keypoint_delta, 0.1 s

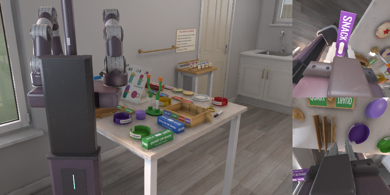R -217 495 1616, 1 100 -1, 88 -1 -48, 26. L -557 485 1616, 0 100 -1, 51 1 86, 33. Base. Camera 1555, 0 32 95, 100 0 0

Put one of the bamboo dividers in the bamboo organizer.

R469541503502499509494500497 L497500499497500497501500505 B500500500
